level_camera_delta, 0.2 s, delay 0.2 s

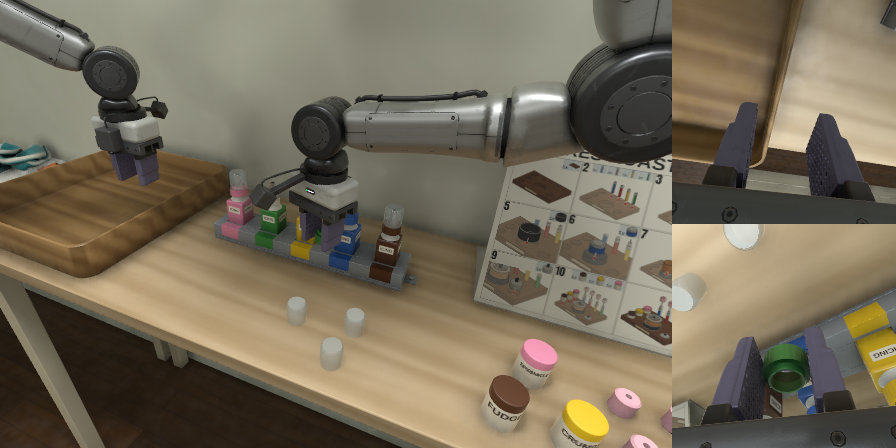R -5 305 478, 0 100 0, -75 0 67, 33. L -349 273 607, 0 100 0, 94 0 -33, 40. Base. Camera 422, 3 51 86, 100 -6 0

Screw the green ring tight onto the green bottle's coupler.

R431464567500411500496 L500500501 B500500500
